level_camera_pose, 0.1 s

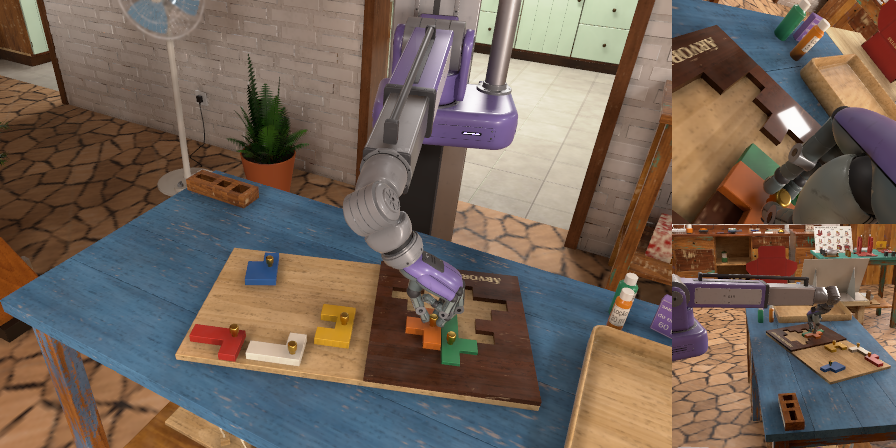R 177 612 682, 1 100 -4, 99 -2 -11, 6, tips 15 35 122, 24 53 121, 6 58 123, -8 29 64, -17 31 56. Camera 661, 1 54 84, 100 -3 0
R544653420501600496599498489006t500500500i500500500m500500500r500500500l500500500

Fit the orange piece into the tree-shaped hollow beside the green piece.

R544654420501600496599498489000t500508497i500498500m499494498r500500499l500500501
